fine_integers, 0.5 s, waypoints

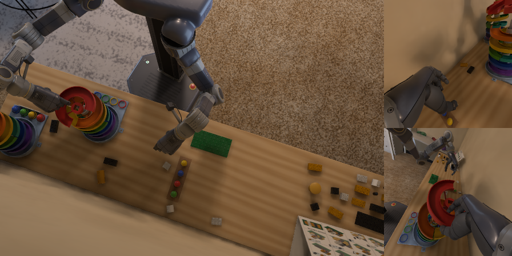R 491 -86 1088, -22 3 -97, 5 100 2, 20, tips 15 23 125, 16 70 125, 6 45 62, -10 43 55, -22 42 51. L 432 327 1000, 2 -27 -96, -97 24 -9, 31, tips 15 -15 125, 14 -79 125, 6 -44 74, -10 -40 66, -21 -39 60. Base. Camera 558 540 2250, -18 -11 -98, -50 87 0
49102,-8589,108827,-744,-29154,-395,1960,1536,2300,12452,1575,7040,12521,621,4481,6241,-972,4313,5550,-2218,4207,5107,43213,32691,100009,18116,-23526,3420,3146,1505,-1477,12454,1446,-7866,12538,632,-4379,7408,-985,-4032,6575,-2105,-3934,5952,0,0,0

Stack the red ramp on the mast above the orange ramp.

47729,-10188,108170,-774,-29032,-342,457,1835,4301,11952,1796,5123,11990,618,4483,6233,-980,4333,5529,-2187,4212,5120,43280,32776,99949,18114,-23513,3425,3156,1517,-1483,12457,1447,-7870,12537,633,-4306,7341,-987,-4031,6526,-2144,-3864,5893,-13,15,1
